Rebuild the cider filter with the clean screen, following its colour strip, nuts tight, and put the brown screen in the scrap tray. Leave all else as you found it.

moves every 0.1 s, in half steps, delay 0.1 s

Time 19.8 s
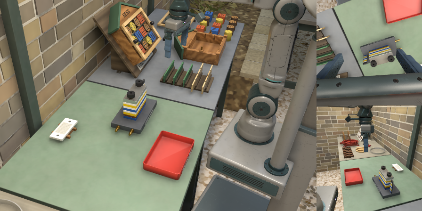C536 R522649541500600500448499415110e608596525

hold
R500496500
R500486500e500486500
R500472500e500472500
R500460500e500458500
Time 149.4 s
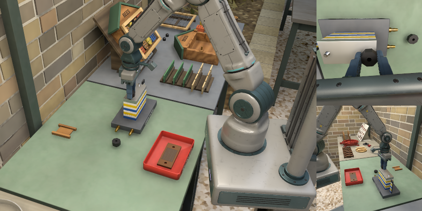C536 R481700537500600500466500406031e534578506

R500508498500628500500
R500508498500630500500
R500508498500630500500
R500508498500630500500e478506472
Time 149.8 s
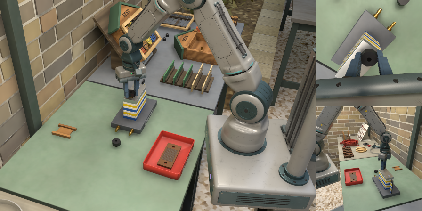C536 R481699537500600500406500466031e529578499

R500508498500628498500
R502508498500630498500
R502508498500630498500
R502508498500630498500
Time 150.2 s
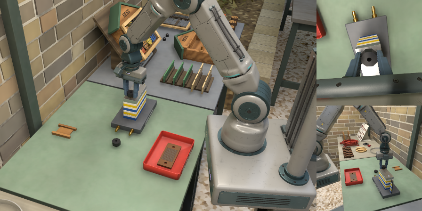C536 R481699537500600500414500551031e525579493

R502508498500628498500
R502508498500628498500
R502508498500630498500
R502508498500630498500
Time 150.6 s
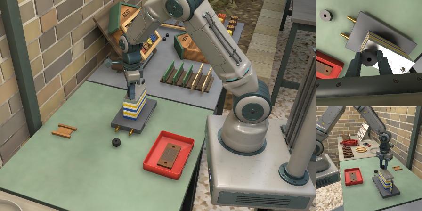C536 R480699537499600500496499600031e519582483

R502508498500630498500
R502510498498630498500
R502510498498622498500
R502510498498580498500
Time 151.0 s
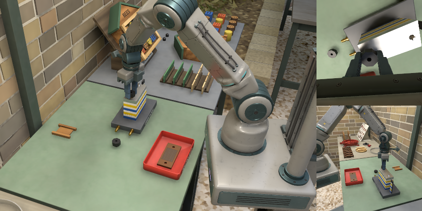C536 R480699537499600501574500568031e513586476

R502508498498534498500
hold
hold
R502510498498494498513
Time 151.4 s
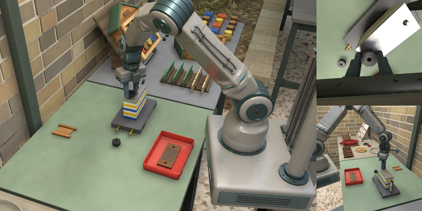C536 R480699537499600501583500556031e512587474

R502508498498482498500
R500504500498442500500
R500498500500402500500
R500498500500380502500
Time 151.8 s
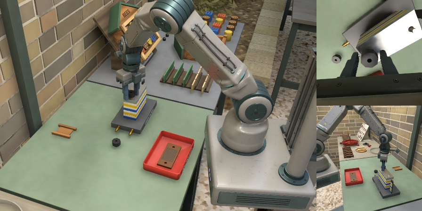C536 R481701537500600500566500576044e512587476

R498498500500374502500
R500500500498374500500
R500500500498374500500
R500500500500374500500
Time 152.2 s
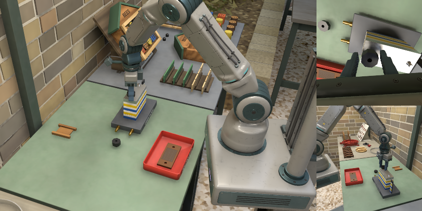C536 R481701537500600500474500597044e519582485

R500498500500372502500
R502498500500372500500
R500498500498374500500
R500500500500374500500
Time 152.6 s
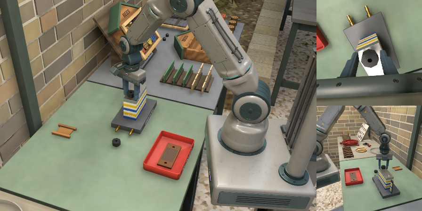C536 R481700537500600500409500542044e524579492

R500500500500374500500
R500500500500374500500
R500500500498374500500
R500500500498374500500
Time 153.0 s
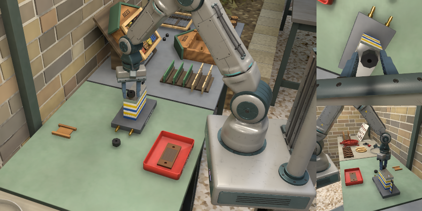C536 R481700537500600500410500457044e529578499

R500500500500374500500
R500500500500374500500
R500500500500374500500
R500500500500374500500
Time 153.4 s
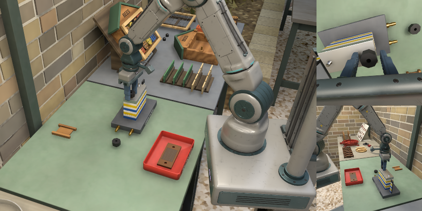C536 R481700537500600500465500406044e532578503

R500500500500374500500
R500500500500374500500
R500500500500374500500
R502500500498374500500
